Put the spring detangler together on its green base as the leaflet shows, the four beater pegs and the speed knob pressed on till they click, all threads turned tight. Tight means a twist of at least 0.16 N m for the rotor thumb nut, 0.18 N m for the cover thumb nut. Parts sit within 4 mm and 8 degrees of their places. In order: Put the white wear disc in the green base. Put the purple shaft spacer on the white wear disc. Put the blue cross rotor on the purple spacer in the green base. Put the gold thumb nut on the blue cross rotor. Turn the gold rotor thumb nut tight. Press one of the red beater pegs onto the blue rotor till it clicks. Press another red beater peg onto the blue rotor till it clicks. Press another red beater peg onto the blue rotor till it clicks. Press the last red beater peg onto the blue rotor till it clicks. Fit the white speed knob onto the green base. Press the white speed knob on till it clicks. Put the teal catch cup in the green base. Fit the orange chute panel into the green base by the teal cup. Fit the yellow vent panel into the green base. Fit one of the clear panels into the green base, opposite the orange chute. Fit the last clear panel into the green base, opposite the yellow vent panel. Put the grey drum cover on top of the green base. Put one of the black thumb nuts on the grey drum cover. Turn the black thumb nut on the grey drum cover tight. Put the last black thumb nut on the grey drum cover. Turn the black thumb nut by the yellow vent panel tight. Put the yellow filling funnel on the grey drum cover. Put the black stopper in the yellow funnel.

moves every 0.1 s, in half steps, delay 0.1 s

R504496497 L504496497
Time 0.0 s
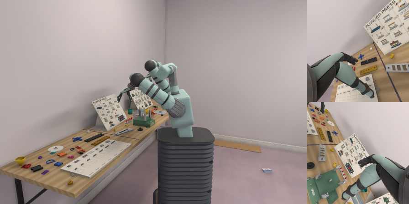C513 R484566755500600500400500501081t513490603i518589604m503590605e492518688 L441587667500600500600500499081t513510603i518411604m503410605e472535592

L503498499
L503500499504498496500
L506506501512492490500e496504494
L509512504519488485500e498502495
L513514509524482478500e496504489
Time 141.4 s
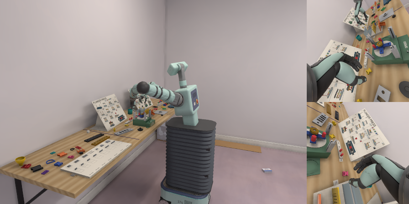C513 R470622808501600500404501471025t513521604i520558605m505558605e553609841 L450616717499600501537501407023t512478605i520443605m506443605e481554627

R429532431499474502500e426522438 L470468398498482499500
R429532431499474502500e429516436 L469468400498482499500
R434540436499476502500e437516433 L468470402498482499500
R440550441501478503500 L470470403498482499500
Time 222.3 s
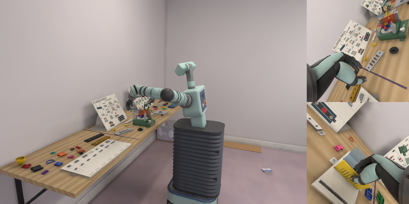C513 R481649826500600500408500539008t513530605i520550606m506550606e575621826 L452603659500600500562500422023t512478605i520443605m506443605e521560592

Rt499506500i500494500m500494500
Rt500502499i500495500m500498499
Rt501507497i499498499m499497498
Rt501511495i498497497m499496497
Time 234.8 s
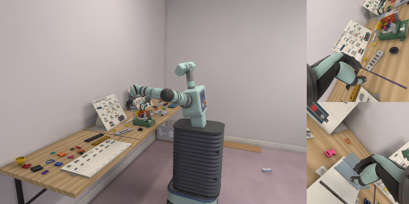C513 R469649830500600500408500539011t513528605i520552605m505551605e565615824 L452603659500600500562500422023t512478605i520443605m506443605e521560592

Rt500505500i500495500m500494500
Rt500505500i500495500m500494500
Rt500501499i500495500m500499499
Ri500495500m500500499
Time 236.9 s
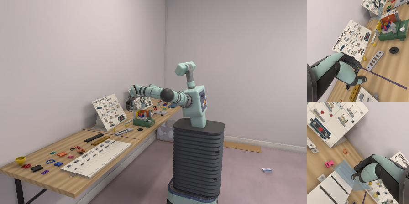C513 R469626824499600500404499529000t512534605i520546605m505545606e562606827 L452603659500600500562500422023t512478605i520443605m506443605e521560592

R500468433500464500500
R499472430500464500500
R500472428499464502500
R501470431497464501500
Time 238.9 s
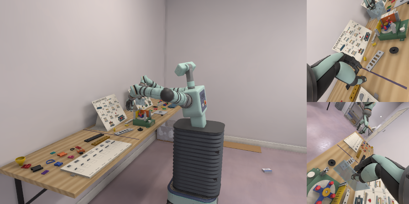C513 R466600746499600497455497411000t512534605i520546605m505545606e532593798 L452603659500600500562500422023t512478605i520443605m506443605e521560592

R503552472499486502500t501512496m500492496
R503548490
R504532497498498499500
R504514502
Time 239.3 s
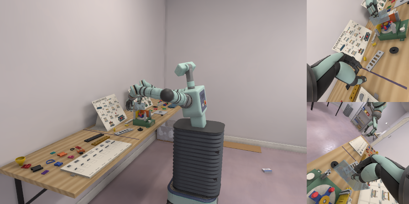C513 R466610742499600496461496408000t513534605i520546605m506545606e532599795 L452603659500600500562500422023t512478605i520443605m506443605e521560592

R504502502
hold
hold
hold
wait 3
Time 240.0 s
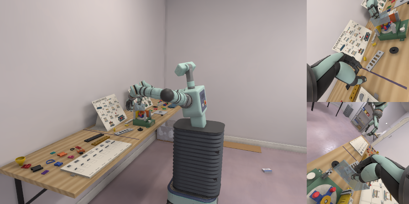C513 R466611742499600496461496408000t513534605i520546605m506545606e532600795 L452603659500600500562500422023t512478605i520443605m506443605e521560592

hold
R503510504501496503500
R503522504502494505500
R503522504502496505500
R504516502
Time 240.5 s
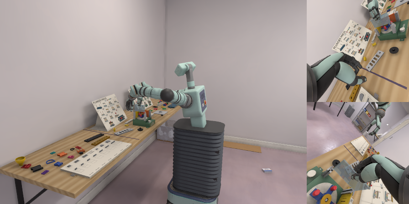C513 R466615742497600497464496407000t513534605i520546605m506545606e533602795 L452603659500600500562500422023t512478605i520443605m506443605e521560592

R504508502502498501500
hold
hold
R504498500
hold
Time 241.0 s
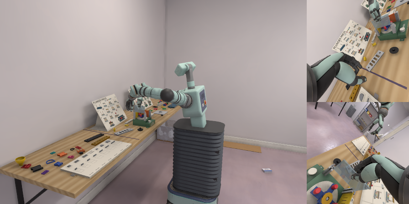C513 R466617742496600498465497406000t513534605i520546605m506545606e533604795 L452603659500600500562501422023t512478605i520443605m506443605e521560592

hold
hold
R503496499
hold
hold
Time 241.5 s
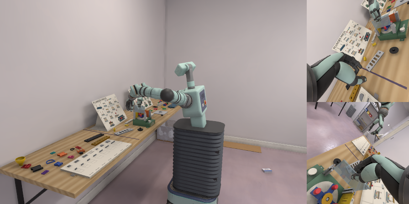C513 R466617742496600498465497406000t513534605i520546605m506545606e533604795 L452603659500600500562500422023t512478605i520443605m506443605e521560592

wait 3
R502500501
R502504501
R504506502
R504506500
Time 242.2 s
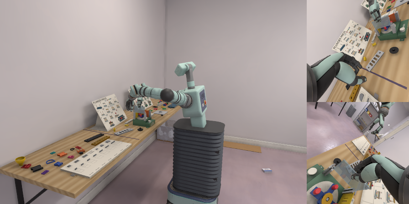C513 R466618742496600498465497406000t513533605i520546605m506545606e533604795 L452603659500600500562501422023t512478605i520443605m506443605e521560592

R504504500
hold
hold
hold
R502512501
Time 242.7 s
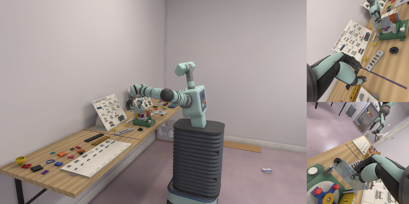C513 R466619742496600498465497406000t513533605i520546605m506545606e533605795 L452603659500600500562500422023t512478605i520443605m506443605e521560592

R502528501
R502536501
R502538501
R502538501
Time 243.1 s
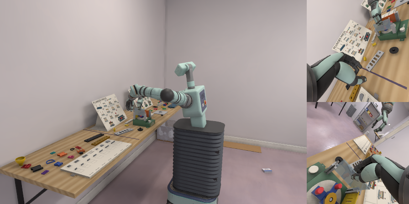C513 R466625742496600498465497406000t513533605i520546605m506545606e534609794 L452603659500600500562500422023t512478605i520443605m506443605e521560592

R504536502
R504532502
R503524499
R502512501
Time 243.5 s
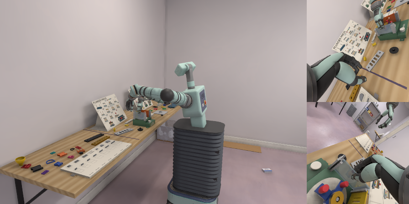C513 R466633742496600498465496406000t513534605i520546605m506545606e536613794 L452603659500600500562501422023t512478605i520443605m506443605e521560592

hold
hold
hold
Rt501509497i499496498m499494497
Rt500503499i500499499m499498499
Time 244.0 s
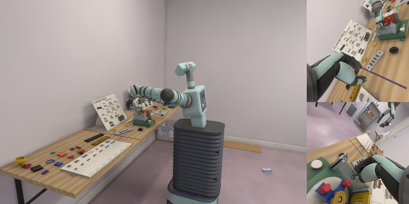C513 R466635742496600498465497406000t513533605i520546605m506545606e537614793 L452603659500600500562500422023t512478605i520443605m506443605e521560592

Rt500499500i500501500m500501500
Rt500499500i500501500
R504498502t500498500i500502500m500502500
Rt500498500i500503500m500503500
Rt500494499i500506500m500506499
Rt500493499i500507500m500507499
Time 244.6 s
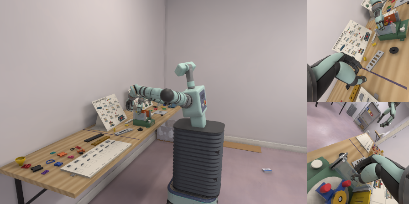C513 R466635742496600498465497406006t513530605i520549605m506548606e537615793 L451603659500600500562500422023t512478605i520443605m506443605e521560592

Rt500495499i500504500m500505500
hold
R502494501t500499500
R502476501m499500500
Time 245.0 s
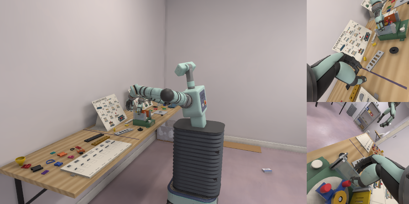C513 R466635742496600498465497406016t513525604i520554605m506554605e537614793 L452603659500600500562501422023t512478605i520443605m506443605e521560592

R504454502
R504434511500504500500
R501424521498510499500t500497500i500503500m500503500e492464512
R499438542500520500500
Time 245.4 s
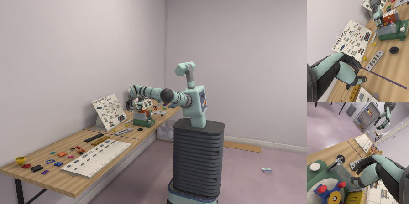C513 R466627743496600498464497407017t513525604i520554605m505554605e535610795 L451603659500600500562500422023t512478605i520443605m506443605e521560592

R499458560500530500500t500498500
R498480571500534500500
R498498572500536500500
R498506571501536498500
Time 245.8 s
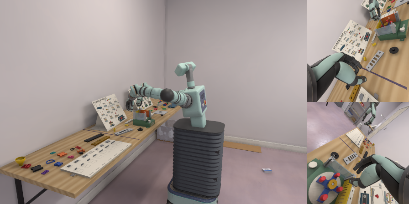C513 R465617754496600498446496416022t513522604i520557605m505557605e538606802 L452603659500600500562501422023t512478605i520443605m506443605e521560592

R498508571501534498500
R498510571500534500500
R498510572500536500500
R498510572501536498500
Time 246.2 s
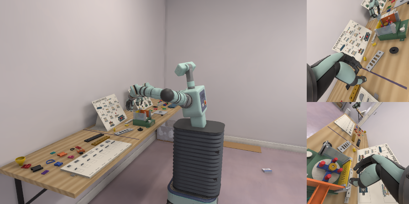C513 R464620770497600499426497433022t513522604i520557605m505557605e544607810 L452603659500600500562501422023t512478605i520443605m506443605e521560592

R498510571501536498500
R498510571500536500500e520508514
R498508572500534500500e516508512
R498510571500534500500
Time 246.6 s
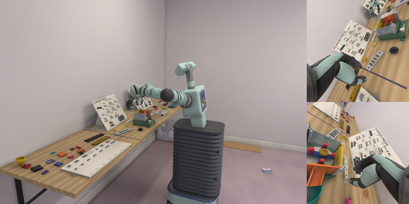C513 R463622786498600500410498456022t513522604i520557605m505557605e549608815 L452603659500600500562501422023t512478605i520443605m506443605e521560592

R496510572500536500500
R496508572501536498500
R498510571501536498500
R498510571502536501500
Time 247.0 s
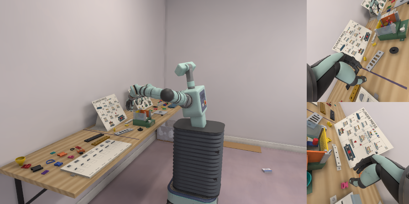C513 R461625802499600500402499482022t513522604i520557605m505557605e552608819 L452603659500600500562501422023t512478605i520443605m506443605e521560592

R498510571502536501500
R498510571500534500500
R498510571500534500500
R498512571500536500500
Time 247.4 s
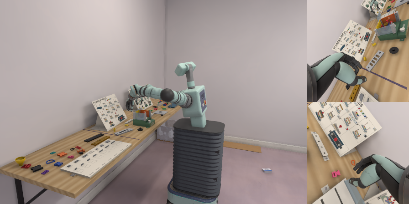C513 R460628817499600500400499509022t513522604i520557605m505557605e554607821 L452603659500600500562501422023t512478605i520443605m506443605e521560592

R497518568500534500500
R498534557503528499500
R500550545503524499500
R500560527502514501500
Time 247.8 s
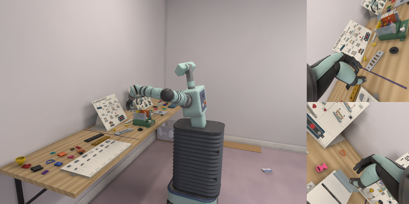C513 R459633832500600500406500533022t513522604i520557605m505557605e554607820 L452603659500600500562501422023t512478605i520443605m506443605e521560592

R500562509
R502548501
R503532499500500500500
R504516497
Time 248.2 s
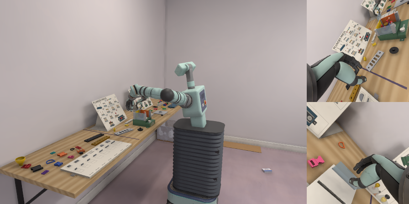C513 R459646835500600500408500539022t513522604i520557605m505557605e554611819 L452603659500600500562500422023t512478605i520443605m506443605e521560592

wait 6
R503496499
hold
hold
Rt500505500i500495500m500495500
hold
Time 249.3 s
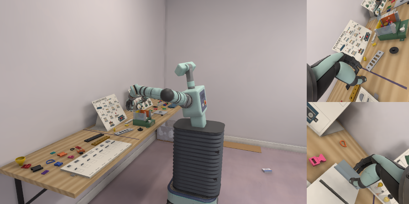C513 R459649835500600500408500539022t513522604i520557605m505557605e554612818 L452603659500600500562500422023t512478605i520443605m506443605e521560592

Rt500505500i500495500m500495500
Rt500504500i500495500m500495500
Rt500504500i500495500m500495500
Rt500504500i500495500m500495500
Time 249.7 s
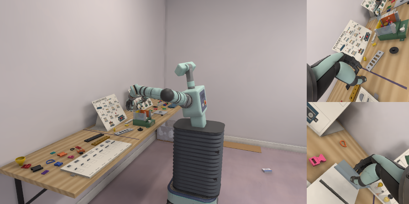C513 R459649835500600500408500539011t513527604i520551605m505551605e554612818 L452603659500600500562500422023t512478605i520443605m506443605e521560592

Rt500504500i500494500m500494500
Rt500504500i500494500m500494500
Rt500504500
Rt500504499i499498499m500499499
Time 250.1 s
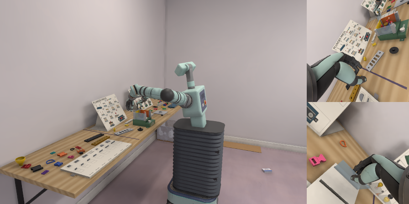C513 R459649835500600500408500539002t513531605i521545606m505545606e554612818 L452603659500600500562500422023t512478605i520443605m506443605e521560592

Rt501508497i498498498m500498498
Rt501512495i498496498m499496497
hold
Rt501511496i499494498m499494497
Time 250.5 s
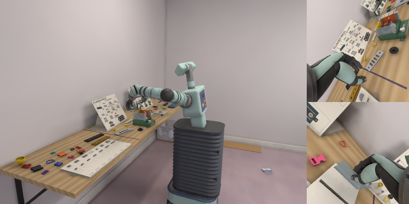C513 R459649835500600500408500539000t513532604i520545605m506545606e554612818 L452603659500600500562500422023t512478605i520443605m506443605e521560592

hold
hold
R503484499
R503466499
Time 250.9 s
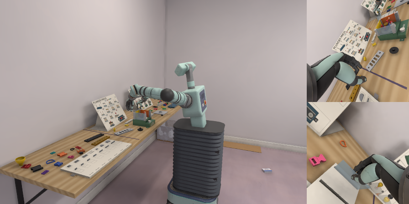C513 R459649835500600500408500539000t513533604i520545606m505545605e554612818 L452603659500600500562500422023t512478605i520443605m506443605e521560592

R503446499
R504428500
R507412499
R511402496
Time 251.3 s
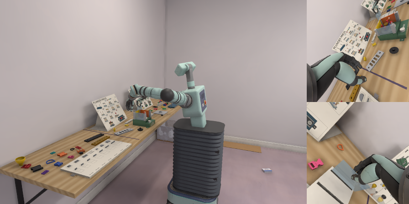C513 R459638835500600500408500539000t513533604i520545606m505545605e554608820 L452603659500600500562500422023t512478605i520443605m506443605e521560592

R521410490499500502500
R526424484501500503500
R527444469
R527460451
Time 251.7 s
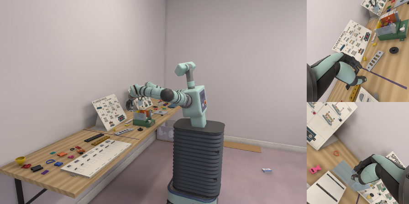C513 R462620833498600501408498539000t513533604i520545606m505545605e554602823 L452603659500600500562500422023t512478605i520443605m506443605e521560592

R525474432
R524482416500500500500
R525486405
R527484400
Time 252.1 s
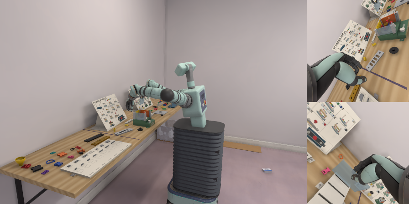C513 R468614819498600502408497539000t513533604i520545606m505545605e556602824 L452603659500600500562500422023t512478605i520443605m506443605e521560592

R528484398
R528484398
R527484397
R527484397498500499500
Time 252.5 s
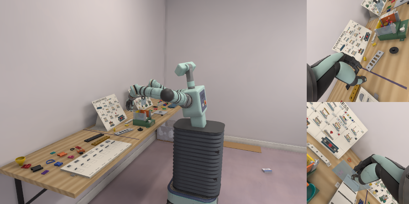C513 R473610797497600502408497539000t513533604i520545606m505545605e553601822 L452603659500600500562500422023t512478605i520443605m506443605e521560592

R528484398
R528484398
R528484398
R527484402499498502500e461464463
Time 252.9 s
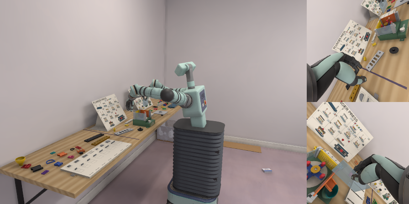C513 R479607775497600502408497539000t513533604i520545606m505545605e546595817 L452603659500600500562500422023t512478605i520443605m506443605e521560592

R525484414e465466463
R520488427498500499500e469466464
R518502442e476482468
R514516458
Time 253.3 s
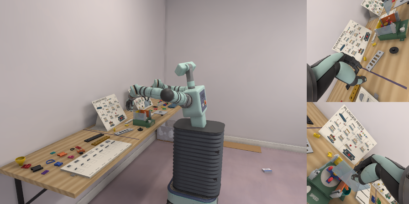C513 R483605755496600502408496539000t513533604i520545606m505545605e538586809 L452603659500600500562500422023t512478605i520443605m506443605e521560592

R509524478
R506526492
R504514500
hold
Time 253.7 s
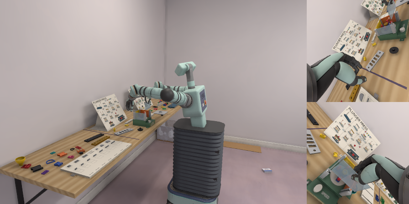C513 R485610749497600501408496539000t513533604i520545606m505545605e536588806 L452603659500600500562500422023t512478605i520443605m506443605e521560592

hold
hold
R500510500
R496522500500498500500
